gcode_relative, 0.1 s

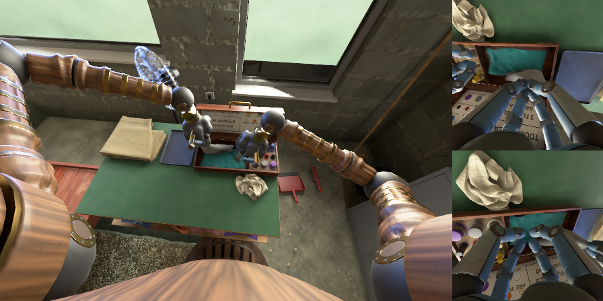R 536 -46 978, 4 30 -95, 70 67 24, 18, tips 0 -19 178, 19 0 179, -1 19 178, -19 0 179. L 579 134 1018, 7 -19 -98, -70 70 -18, 0, tips 0 10 181, 10 0 182, -1 -8 183, -14 -3 179. Camera 105 3 1707, 53 4 -85, 7 -100 0

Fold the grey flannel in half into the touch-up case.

T1 G91 G1 X-2.3 Y-0.7 Z3.3 A0.9 B0.3 C-0.1 S21.1
T1 M100 (thumb) 0.0 -1.1 0.3
T1 M100 (index) 1.0 0.0 -0.1
T1 M100 (middle) 0.5 1.3 0.5
T2 G91 G1 X0.2 Y-1.1 Z10.3
